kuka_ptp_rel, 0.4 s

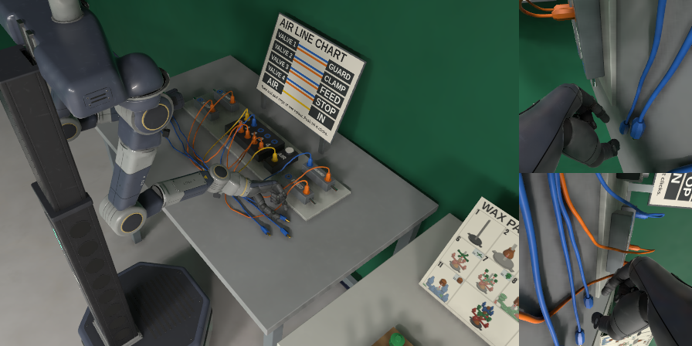R joints -1 -17 -3 90 -68 -36 15, 413 -318 883, 20 -79 -58, 97 24 0, 16, tips 15 25 124, 15 68 125, 6 43 75, -10 40 66, -22 39 60. L joints -16 -15 14 89 -63 -39 15, 414 367 885, 11 81 -57, -99 14 0, 16, tips 15 -25 124, 15 -68 126, 6 -44 74, -10 -40 66, -22 -39 60. Torso joints 746. Base. Camera -237 -1024 1980, 45 56 -70, 79 -61 1

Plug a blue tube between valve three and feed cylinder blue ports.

R: PTP_REL {A1 -0.10, A2 1.14, A3 0.07, A4 -5.02, A5 -5.24, A6 1.23, A7 6.34}
R: GRIP(15.3)
L: PTP_REL {A1 -0.19, A2 -1.56, A3 1.68, A4 -3.71, A5 -4.85, A6 8.04, A7 4.19}
L: GRIP(15.9)
